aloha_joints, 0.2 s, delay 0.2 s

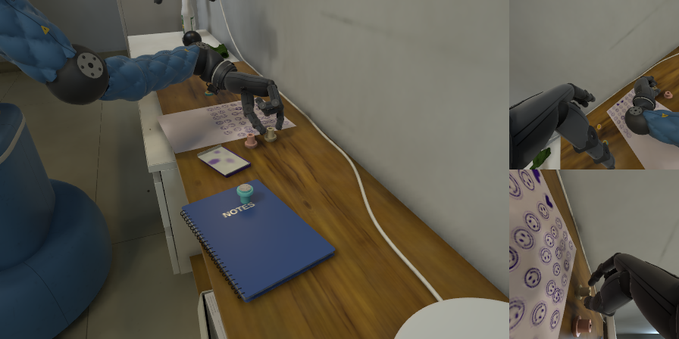R joints 58 4 -51 64 -38 -88 46, 717 -205 37, 6 -72 -70, 95 -17 25, 9, tips 17 29 124, 25 65 125, 6 43 75, -13 40 66. L joints 84 10 -58 114 28 -116 68, 597 10 277, 0 0 -100, -100 0 0, 96, tips 17 13 122, 29 -106 123, 6 -107 125, -18 -107 121. Torso joints 57. Camera 467 -859 380, 26 80 -55, 95 -32 -2
[1.473, 0.172, -1.015, 1.988, 0.486, -2.021, 1.188, 1.00, 0.017, 0.013, 0.122, 0.029, -0.106, 0.123, 0.006, -0.107, 0.125, -0.018, -0.107, 0.121, 1.017, 0.062, -0.884, 1.121, -0.671, -1.530, 0.809, 0.09, 0.017, 0.029, 0.124, 0.025, 0.065, 0.125, 0.006, 0.043, 0.075, -0.013, 0.040, 0.066, 0.057]

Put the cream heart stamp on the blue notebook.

[1.473, 0.172, -1.015, 1.989, 0.487, -2.021, 1.188, 1.00, 0.017, 0.013, 0.122, 0.029, -0.106, 0.123, 0.006, -0.107, 0.125, -0.018, -0.107, 0.121, 1.023, 0.040, -0.905, 1.053, -0.703, -1.519, 0.839, 0.00, 0.017, 0.035, 0.124, 0.025, 0.059, 0.125, 0.006, 0.043, 0.074, -0.013, 0.040, 0.066, 0.057]
